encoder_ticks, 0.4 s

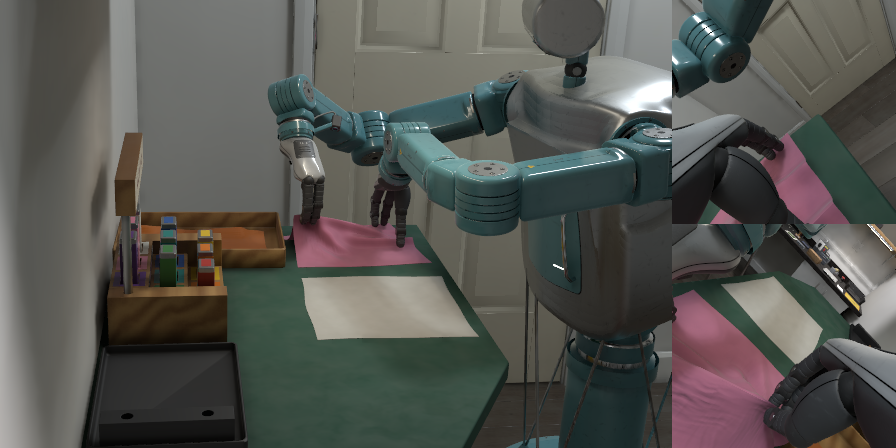R joints 84 24 -44 82 85 -91 -38, 594 -90 857, 0 0 -100, 6 100 0, 0, tips 18 38 122, 21 52 124, 5 45 125. L joints 102 11 -87 103 85 -56 0, 431 -114 815, 0 -1 -100, 3 100 -1, 96, tips 15 13 123, 21 -106 124, 4 -106 125. Torso joints 131. Base. Camera 1045 1520 1416, -28 -90 -32, -96 28 4
3006,2317,1542,2979,3019,1016,1610,0,18,38,122,21,52,124,5,45,125,3210,2172,1057,3221,3012,1414,2051,96,15,13,123,21,-106,124,4,-106,125,131,0,0,2048

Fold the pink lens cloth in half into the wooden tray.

3006,2317,1542,2979,3019,1016,1610,0,17,51,118,20,44,120,4,41,122,3227,2167,1072,3218,3032,1393,2053,96,15,12,123,21,-106,124,4,-107,125,131,0,0,2048
